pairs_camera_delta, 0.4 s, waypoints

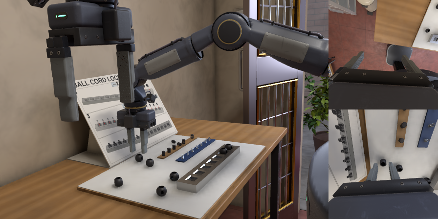R -80 121 994, 5 98 20, 90 4 -44, 31. L -83 -10 424, 5 98 20, 45 -20 87, 110. Camera 369, -5 -98 -20

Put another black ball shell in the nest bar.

R: position x=+1 y=+18 z=+5 rotation rx=+0.0 ry=+0.1 rz=+0.1 | L: position x=+0 y=+0 z=+0 rotation rx=+0.0 ry=+0.0 rz=+0.1
